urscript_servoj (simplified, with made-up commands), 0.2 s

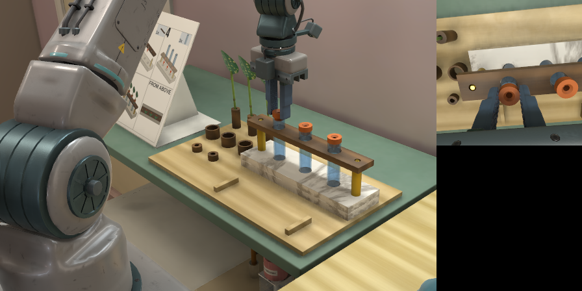R joints -24 47 -4 81 4 53 19, 620 216 147, -1 0 -100, -2 -100 0, 25. Torso joints 569. Camera -135 -553 624, 55 70 -45, 77 -64 -7
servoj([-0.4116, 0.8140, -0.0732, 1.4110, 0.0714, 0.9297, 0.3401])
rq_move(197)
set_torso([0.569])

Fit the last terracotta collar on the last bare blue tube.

servoj([-0.4122, 0.8256, -0.0730, 1.4147, 0.0715, 0.9136, 0.3408])
rq_move(255)
